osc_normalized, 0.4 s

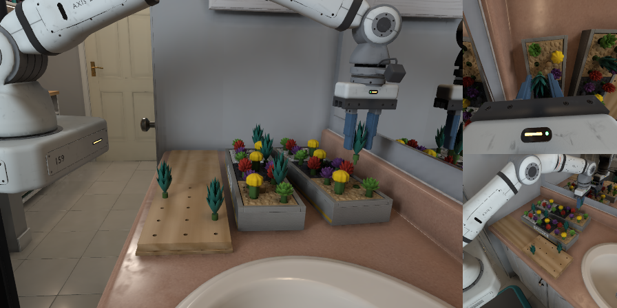R 780 25 144, -1 0 -100, -96 -27 1, 32. Base. Camera 577 -630 302, -8 96 -28, 100 9 2

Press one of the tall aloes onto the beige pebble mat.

[0.037, 0.000, -0.120, 0.000, 0.000, 0.000, 0.98, 0.000, 0.000, 0.000]
